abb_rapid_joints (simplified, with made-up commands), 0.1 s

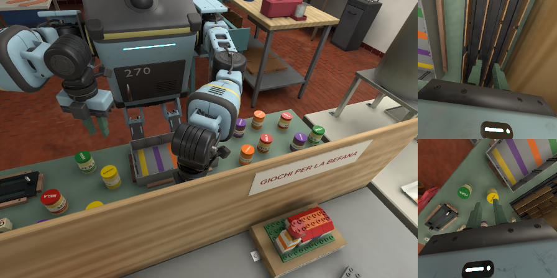R joints 130 48 -90 120 -74 96 -80, 408 -197 194, 0 -1 -100, 46 89 -1, 26. L joints 114 -7 -88 36 89 -91 -47, 631 -2 100, 0 -1 -100, 100 2 0, 25. Torso joints 432. Base. Camera 917 -95 631, -64 28 -72, 35 94 6
T_ROB_R: MoveAbsJ [130.1,47.9,-89.5,120.1,-74.2,95.7,-79.9], v10, fine, tool0;
T_ROB_R: g_MoveTo 25.6;
T_ROB_L: MoveAbsJ [114.4,-6.6,-88.2,35.6,89.4,-91.2,-46.7], v10, fine, tool0;
T_ROB_L: g_MoveTo 25.5;
Set_torso [432.3];
Set_base [0.0,0.0,0.0];

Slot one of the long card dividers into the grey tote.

T_ROB_R: MoveAbsJ [130.2,47.8,-89.5,120.1,-74.2,95.7,-79.8], v10, fine, tool0;
T_ROB_L: MoveAbsJ [113.1,-9.4,-88.4,29.8,88.3,-89.6,-51.0], v300, fine, tool0;
Set_base [0.0,0.1,0.0];
